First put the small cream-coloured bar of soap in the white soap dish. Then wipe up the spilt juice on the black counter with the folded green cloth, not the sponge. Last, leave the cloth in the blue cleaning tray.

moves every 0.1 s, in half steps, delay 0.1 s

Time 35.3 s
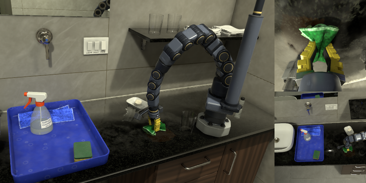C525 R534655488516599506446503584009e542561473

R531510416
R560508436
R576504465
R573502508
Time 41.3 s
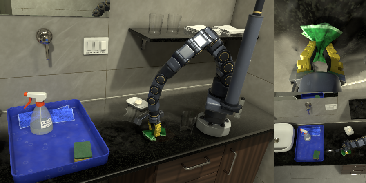C525 R538655479514599506446503584009e550563464

R574502496
R562500534
R530500564
R497500582
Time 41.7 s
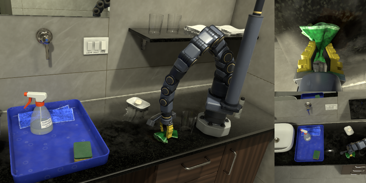C525 R550655484515599505446504584008e550560465

R462502576
R441504554
R433506518
R435510478
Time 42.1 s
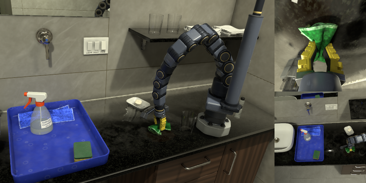C525 R539655495515599505446504584008e544562475

R461512442
R493510418
R527510418
R558508436
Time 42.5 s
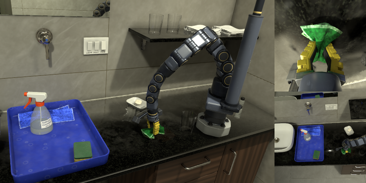C525 R536655482514599506446503584009e549563466

R574504472
R573502510
R549500547
R514500571
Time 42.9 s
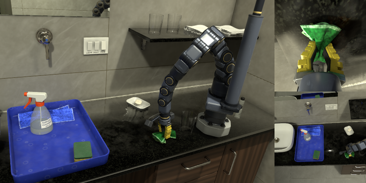C525 R549655482514599505446504584008e552561463

R478500575
R454502567
R459504545
R481504519
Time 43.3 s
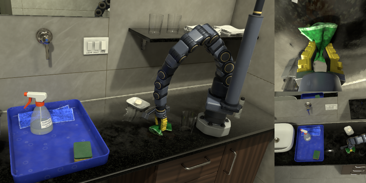C525 R542655496515599505446504584008e544562475

R496502504
hold
hold
R498504498
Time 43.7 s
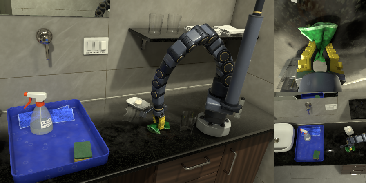C525 R541655496515599505446504584008e544562475

R480504495
R459506488
R452508465500502502500
R460510434
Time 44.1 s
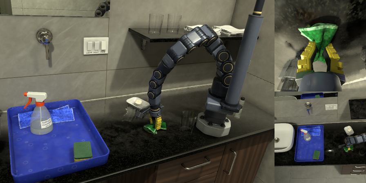C525 R535655493515599506446504584008e544563474

R491510418
R527510414
R560508436
R578504465
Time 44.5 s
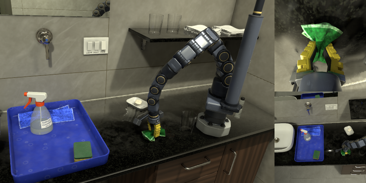C525 R538655478514599505446503584009e551563463

R574502506
R559500543
R528498568
R493500579
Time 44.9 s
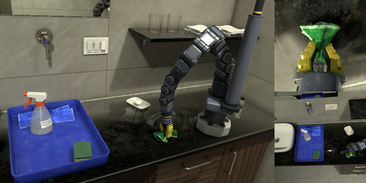C525 R549655485514599505446504584008e552561465

R462502566
R442504543
R436506506
R438508470
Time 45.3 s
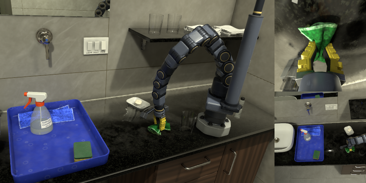C525 R539655494515599505446504584008e545563474

R464510438
R493512420
R531510422
R562506438
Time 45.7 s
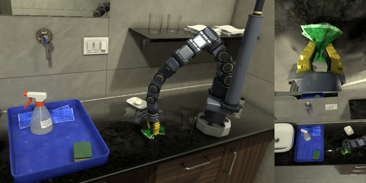C525 R536655481514599506446503584009e550564465

R579504475
R577502513
R545500547
R508500568
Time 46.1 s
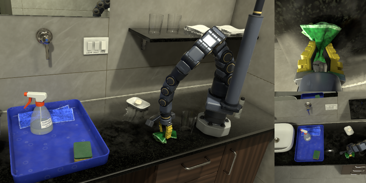C525 R549655482514599505446504584008e554562462

R483500577
R468502574
R446504543
R430506506
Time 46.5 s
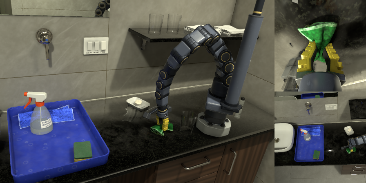C525 R542655496515599505446504584008e546562474

R438510464
R462512434
R497510420
R533510420
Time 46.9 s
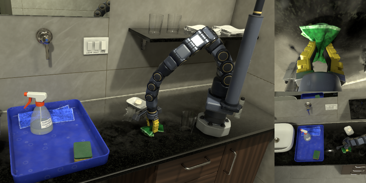C525 R534655485514599506446503584009e548564469

R563508444
R577504475
R567502516
R545500547
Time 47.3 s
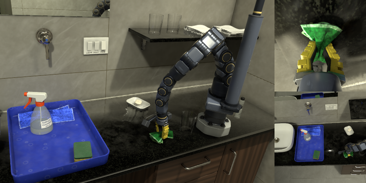C525 R547655480514599505446503584008e555563461

R516500569
R489500581
R456502563
R434506536
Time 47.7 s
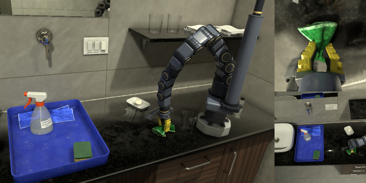C525 R544655495515599505446504584008e547562472

R451504517
hold
hold
R500504498
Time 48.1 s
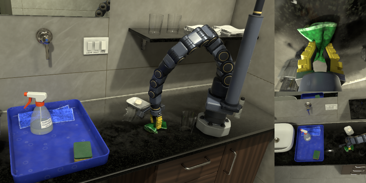C525 R538655497515599505446504584008e545563475

hold
hold
hold
hold
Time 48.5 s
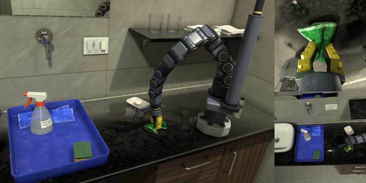C525 R538655497515599505446504584008e545563475

hold
hold
R494478496
R486454493500500504500
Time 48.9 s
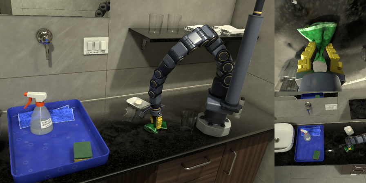C525 R538653497515599505446504584008e545562475

R465438486498500508500e514448499
R443436477495500510500e506446506
R424446470493498514500e495456512
R414460469495498516500e483468515
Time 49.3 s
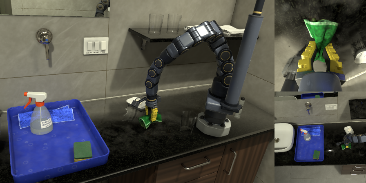C525 R527641493507600502445502584007e547551476

R408468467493498518500
R406474467491500519500
R406478465491498519500e467494524
R404480466491498519500e463498526
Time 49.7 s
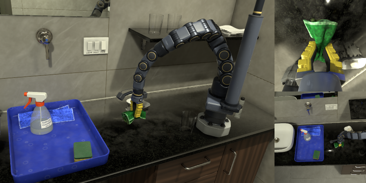C525 R507634486494600498444499583007e541548480

R404482466491500519500
R404482468491500521500
R404480466489500521500
R406482465487498521500
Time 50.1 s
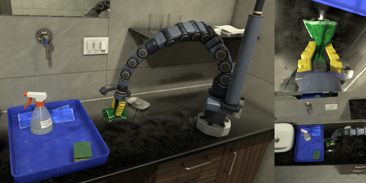C525 R486630479480598491444496583007e533550487

R404486466487498521500
R404496466489500521500
R406514467491502523500
R408532471491504523500e448560501
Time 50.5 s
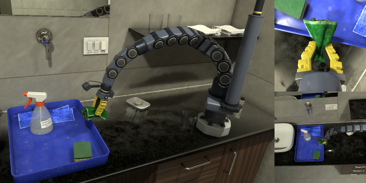C525 R465629472465593485445493583007e523558493

R418554477493504520500e449568487
R433570478497504516500e459578476
R455578485499504512500e472576474
R475574491500504508500e485568477
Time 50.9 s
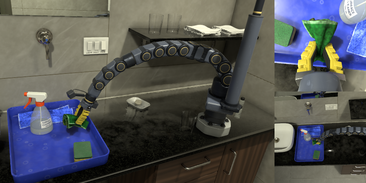C525 R450641469454587483449490585007e513573489

R490562497e493552480
R500550496e497538484
R504528498e500520492
Re502506496
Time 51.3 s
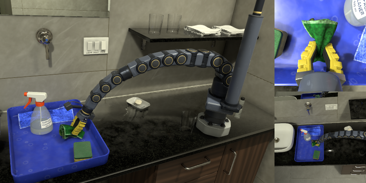C525 R449651468452586484450488586007e512582487

R502504502
hold
hold
hold
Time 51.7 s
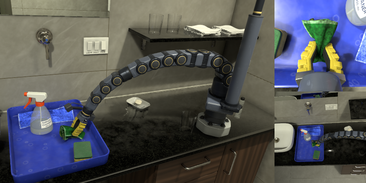C525 R449651468453587484450488586007e512582487

hold
hold
R500502500
hold
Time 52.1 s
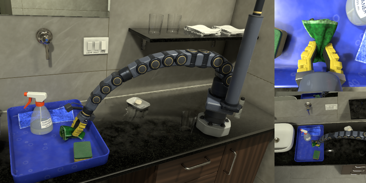C525 R449651468453587484450488586008e512582487

hold
hold
R502502500500500500540
R502502500500500500540
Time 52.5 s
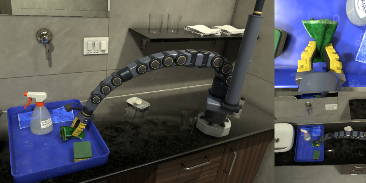C525 R449652468453587484450488586009e512582487

R500502500500500500540
R498500500500500500531
hold
hold
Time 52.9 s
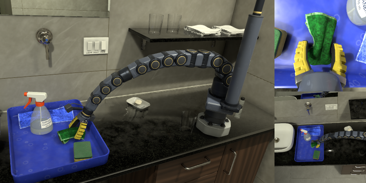C525 R449652468453587484450489586052e512582487

R502486500
R504460502
R516434505
R533416510500498500500
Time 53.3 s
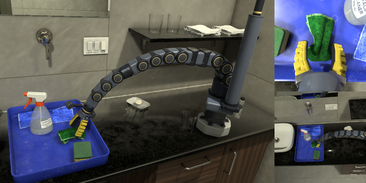C525 R451644469452586484450488586052e514574487

R553416515500498498518
R563418518498498498500
R563430516
R551446513
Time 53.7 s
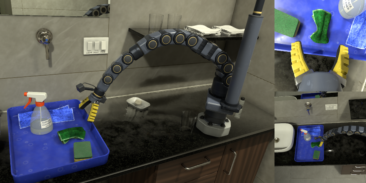C525 R463627472453587482448490585071e522552489

R532466506
hold
R504500502
hold
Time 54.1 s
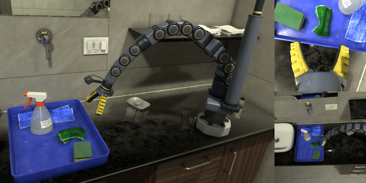C525 R467623473454587482448490585071e525547489

hold
hold
hold
R498498500
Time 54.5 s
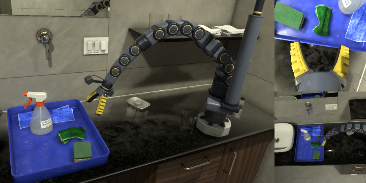C525 R467623473454587482448490585071e525547489

hold
hold
R500500500
hold
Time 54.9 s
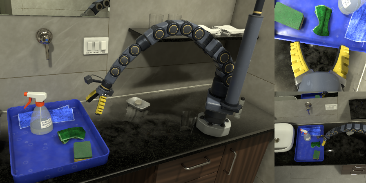C525 R467623473454587482448490585071e525546489

hold
hold
hold
hold
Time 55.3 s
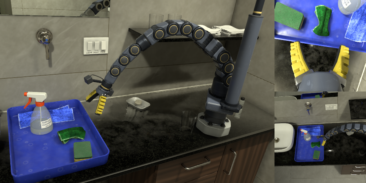C525 R467623473454587482448490585071e525546489

hold
hold
hold
hold
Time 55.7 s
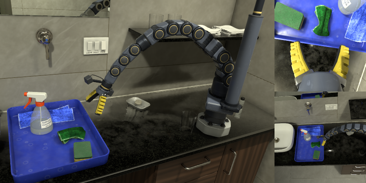C525 R467623473454587482448490585071e525546489

hold
hold
hold
hold
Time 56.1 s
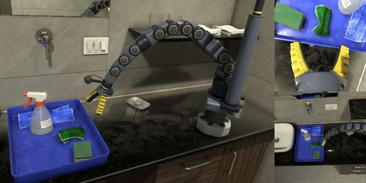C525 R467623473454587482448490585071e525546489

done
